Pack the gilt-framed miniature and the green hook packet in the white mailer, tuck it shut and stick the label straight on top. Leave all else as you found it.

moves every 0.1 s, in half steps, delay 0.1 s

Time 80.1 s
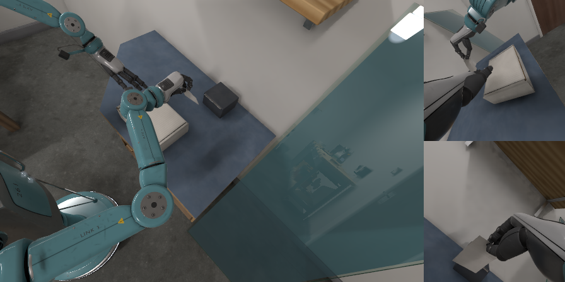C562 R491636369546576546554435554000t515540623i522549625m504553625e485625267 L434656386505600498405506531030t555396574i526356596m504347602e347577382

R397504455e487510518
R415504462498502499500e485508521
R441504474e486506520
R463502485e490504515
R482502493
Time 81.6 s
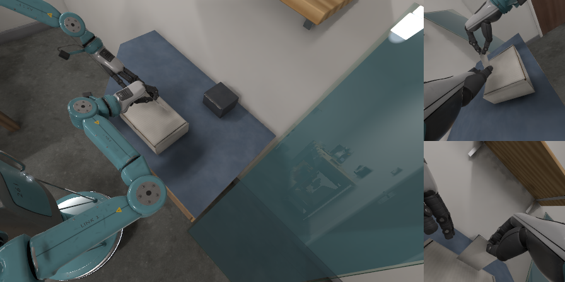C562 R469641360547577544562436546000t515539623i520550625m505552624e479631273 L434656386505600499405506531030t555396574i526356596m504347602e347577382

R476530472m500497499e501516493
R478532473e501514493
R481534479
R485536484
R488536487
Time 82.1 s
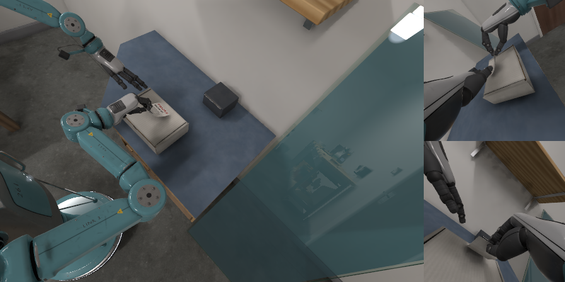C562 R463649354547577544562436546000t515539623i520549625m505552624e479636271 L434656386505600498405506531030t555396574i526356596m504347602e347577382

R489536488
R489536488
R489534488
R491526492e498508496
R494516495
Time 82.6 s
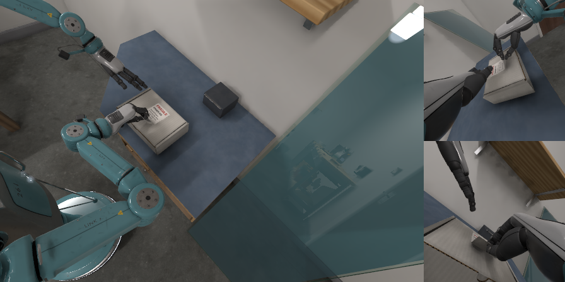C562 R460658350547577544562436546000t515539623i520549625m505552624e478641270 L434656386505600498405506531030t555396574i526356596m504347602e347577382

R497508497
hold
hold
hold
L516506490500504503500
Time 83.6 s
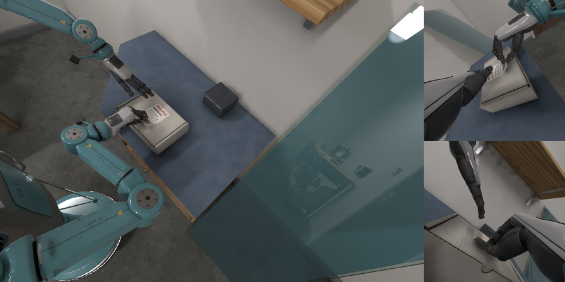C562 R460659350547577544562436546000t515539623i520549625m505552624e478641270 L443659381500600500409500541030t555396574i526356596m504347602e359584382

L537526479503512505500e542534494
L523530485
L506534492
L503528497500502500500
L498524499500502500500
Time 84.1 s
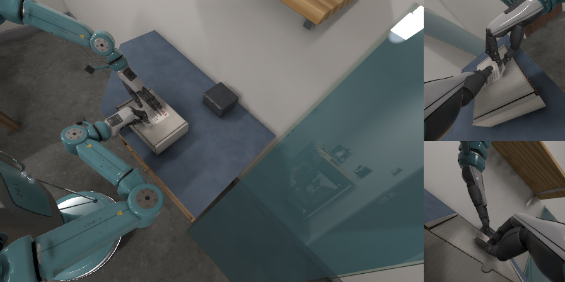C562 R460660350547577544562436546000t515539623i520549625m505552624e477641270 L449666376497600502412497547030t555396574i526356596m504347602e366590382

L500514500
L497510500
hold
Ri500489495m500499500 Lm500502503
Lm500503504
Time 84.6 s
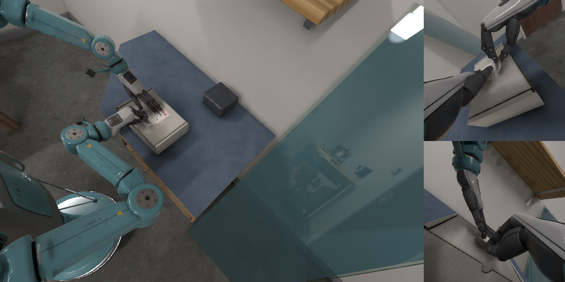C562 R460660350547577544562436546000t515539624i521549625m505552624e478641270 L449668376499600501412498547031t555396574i526356596m504345599e365591382

Rt502509497i500492496
Rt500503499i499497499m500500499 L497506495
Rt500499500i499501500 L494506492
R499500502i499501500m500501500 L491506489m501504504
Rt500498500i500502500m500502500 L488506487m502504505
R502498501t500498500i500503500m500503501 L488506487m503505506
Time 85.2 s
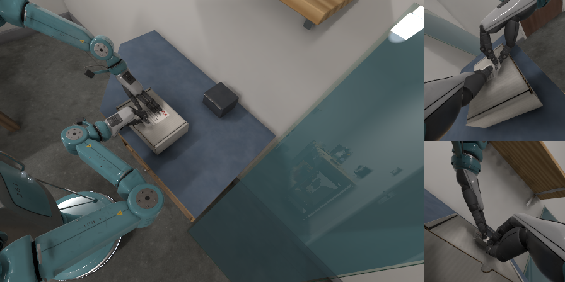C562 R459660350547577544562436546000t514537624i520550625m505552624e477641270 L448668375499600501412499547031t555396574i526356596m502345599e364590382

Rt500494500i499508500m500507500 L488506490
R500498500t501491500i500511500m500508501 Lm504505506
Rt501490500m500507501
R497498497t501492500 Lm504506507
R494498495t501494501i501503501
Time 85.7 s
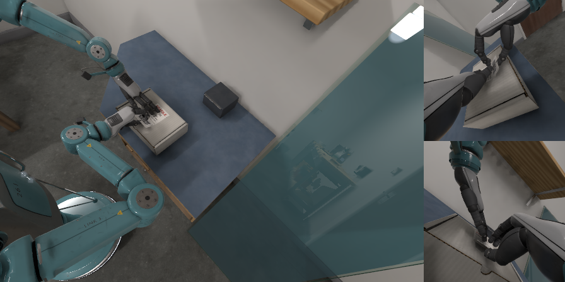C562 R460659350547577544562436546018t515528624i520561625m505561625e477641270 L447668373499600501412499547031t555396574i526356596m504345600e363589383

R491498489t501496501 Lm502506507
R488500487m500501500
R486500486
R486500486t500499501 Lm499506506
R489498488t500500501 L496508499
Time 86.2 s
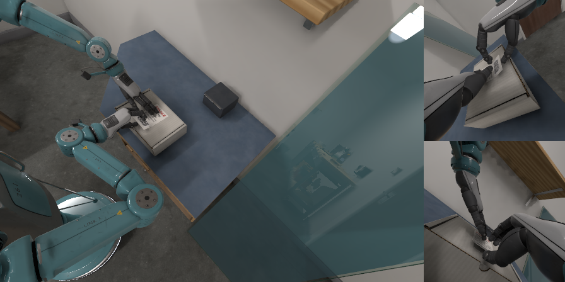C562 R457659347547577544562436546023t516525624i521564626m505563625e477642270 L447668373499600501412499547030t555396574i526356596m507345601e363589383

R492498491 Lm499506507
Rt500502500 Lm499507508
Rt499504499 Lm499508508
Rt499505499 Lm498507507
Lm498508508
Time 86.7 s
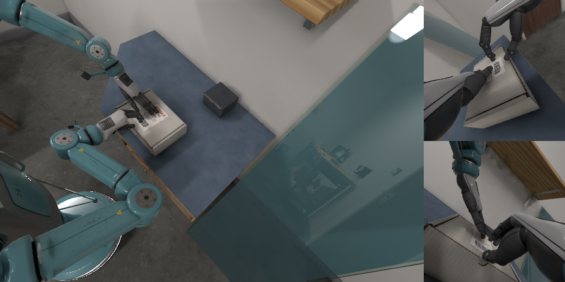C562 R455658345547577544562436546022t516526625i521564626m505563625e477643270 L447668373499600501412499547030t555396574i526356596m506346601e363589383

hold
Rt500501500
hold
Lm499508509
Lm499509509
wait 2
R502494491500506500500 L490508497
R504484480502512501500e476554488 L481510489500500506500m498509509
R509478471502516501500e442610469 L475510484500502506500
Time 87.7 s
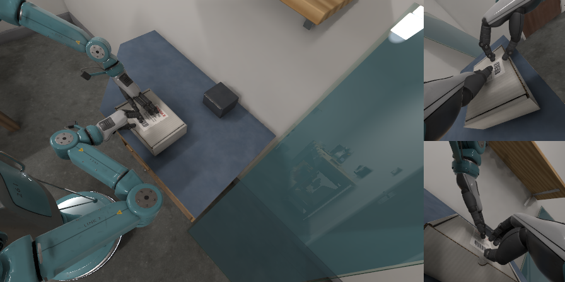C562 R455657344548577543563436544018t515530624i521564626m505563625e475646269 L446668372500600501412499547030t555396574i526356596m503347601e362589383

R516480466500520500500e423618467 L473510480502504507500
R517482465498522499500e427588478 L473510477502504507500m503509510
R516482466500522497500e435562487 L473510477
R515484470500520497500e443548493 L474508478
R515484473501518498500e449536499 L473510477m505508509
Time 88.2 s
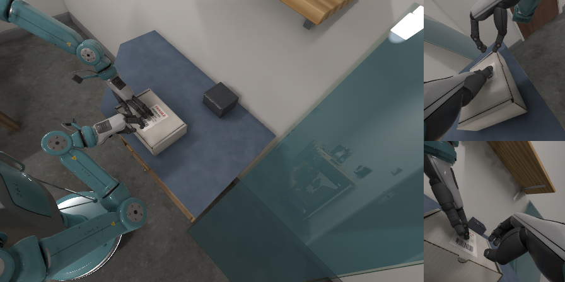C562 R459652336553577535570437534018t515530624i521563626m505563625e460666264 L441668368500600501412499548029t555396574i526356596m499347602e359586383

R515484473500518500500e455528501 L473510477
R514482475498518499500e458522504 L474510475m506508508
R512484473498518499500e461516503 L474508475m507507507
R513484472501518498500e462514505 L474508475m507507507
R514482468501522498500e458514506 L477498481m508507507
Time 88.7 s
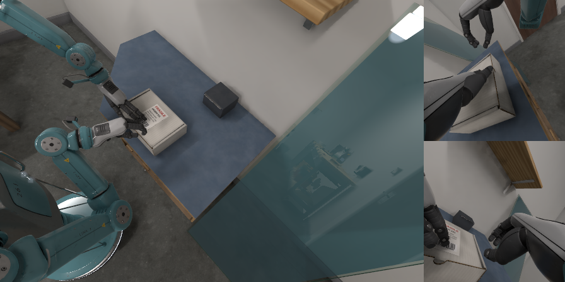C562 R463648327559577525574437521018t515530624i521563626m505563625e446674265 L435668362500600501412499548029t555396574i526356596m502348603e356580382

R515478460500526500500e451512511 L479484488m507507507
R513474451500532500500e446508514 L470464501m506506506
R511472444498534499500e446506517 L457446513m502504504
R509468442498536499500e451500521 L438434524m497495495
R508468444498534499500e459494523 L424434528m495493493e392498510
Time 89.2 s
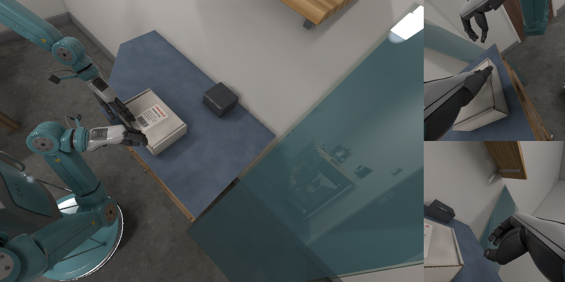C562 R466641314563577509577437501018t515530624i521563626m505563625e433676269 L427660362498600502413497549026t555396574i526356596m509354610e344573381

R505474457500526500500e473494519 L435448524m496493493e403518515
R502484473500518500500e484494513 L456466518e433522511
R503492487498510499500e493496505 L479482509m499499498
hold
hold
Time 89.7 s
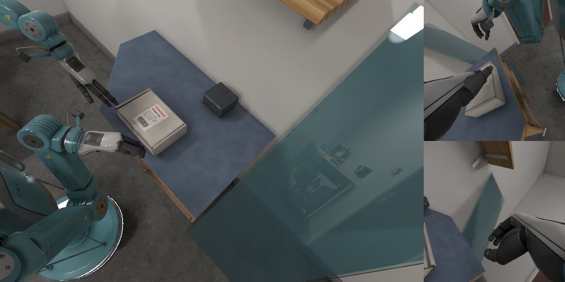C562 R467636306564577497576436488018t515530624i521563626m505563625e429675272 L414650366497600502413497549029t555396574i526356596m505347603e329577383

hold
hold
hold
hold
hold
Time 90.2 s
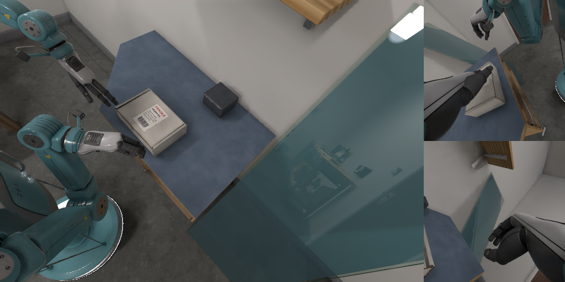C562 R467636306564577497576436488018t515530624i521563626m505563625e429675272 L414650366497600502413497549030t555396574i526356596m504347602e329576383

hold
hold
hold
hold
hold
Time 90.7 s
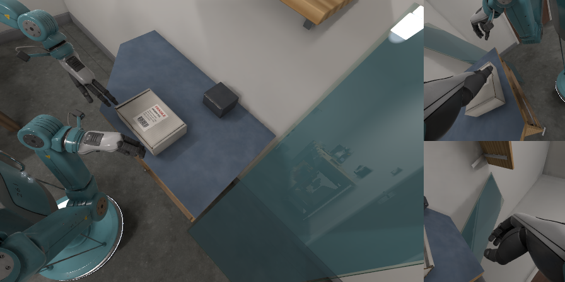C562 R467636306564577497576436488018t515530624i521563626m505563625e429675272 L415650366497600502413497549030t555396574i526356596m504347602e329576383

done
